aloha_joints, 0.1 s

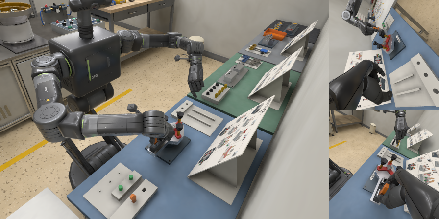R joints 92 32 -83 69 121 -83 -49, 513 -114 983, -23 -3 -97, 1 100 -3, 6, tips 15 32 125, 16 60 125, 6 46 63, -10 42 56, -22 42 51. L joints 74 68 -59 111 92 -61 -44, 490 263 1004, 41 11 -91, -26 97 0, 29, tips 15 -16 125, 15 -77 125, 7 -43 74, -10 -40 66, -22 -39 59. Torso joints 271. Base. Camera 847 -593 1613, -42 66 -63, 81 58 7
[1.289, 1.190, -1.026, 1.939, 1.606, -1.068, -0.760, 0.31, 0.015, -0.016, 0.125, 0.015, -0.077, 0.125, 0.007, -0.043, 0.074, -0.010, -0.040, 0.066, -0.022, -0.039, 0.059, 1.607, 0.551, -1.444, 1.198, 2.118, -1.444, -0.848, 0.06, 0.015, 0.032, 0.125, 0.016, 0.060, 0.125, 0.006, 0.046, 0.063, -0.010, 0.042, 0.056, -0.022, 0.042, 0.051, 0.271, 0.000, 0.000, 0.000]

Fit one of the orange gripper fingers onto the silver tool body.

[1.289, 1.191, -1.026, 1.940, 1.606, -1.068, -0.760, 0.31, 0.015, -0.016, 0.125, 0.015, -0.078, 0.125, 0.006, -0.044, 0.075, -0.010, -0.040, 0.066, -0.021, -0.039, 0.059, 1.621, 0.545, -1.437, 1.195, 2.122, -1.457, -0.836, 0.13, 0.015, 0.026, 0.125, 0.015, 0.066, 0.125, 0.006, 0.044, 0.066, -0.010, 0.042, 0.059, -0.022, 0.041, 0.054, 0.271, 0.000, 0.000, 0.000]
